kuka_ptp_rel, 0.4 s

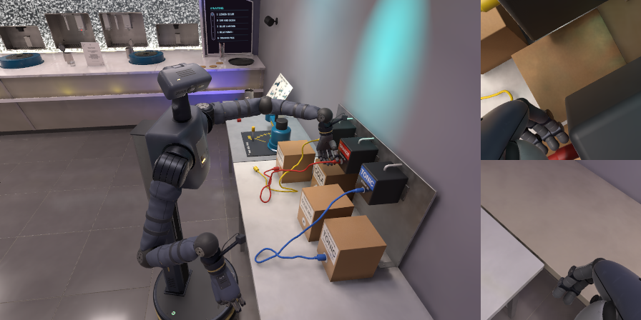R joints -17 21 41 135 25 -101 46, 327 -453 155, 13 28 -95, 51 -84 -18, 44, tips 15 17 124, 24 76 125, 6 76 125, -10 40 66, -22 39 59. L joints 90 33 -85 64 90 -78 144, 707 181 293, 40 -68 -61, 16 -60 78, 31, tips 15 -24 125, 21 -70 126, 4 -70 126, -13 -70 122, -28 -72 110. Torso joints 815. Base. Camera 405 -936 1015, -11 82 -56, 99 13 0

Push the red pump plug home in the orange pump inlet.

R: PTP_REL {A1 -0.04, A2 -0.02, A3 0.06, A4 0.05, A5 0.03, A6 0.00, A7 -0.01}
R: GRIP(44.0)
L: PTP_REL {A1 0.01, A2 0.07, A3 0.02, A4 0.13, A5 -0.02, A6 -0.01, A7 0.06}
L: GRIP(15.3)
L: SET_thumb({thumb_x 0.3, thumb_y -9.2, thumb_z -0.4})
L: SET_index({index_x -0.2, index_y 10.1, index_z 0.0})
L: SET_middle({middle_x 0.0, middle_y 9.5, middle_z -0.2})
L: SET_ring({ring_x 0.0, ring_y 9.7, ring_z 0.0})
L: SET_little({little_x -0.5, little_y 8.3, little_z 0.0})
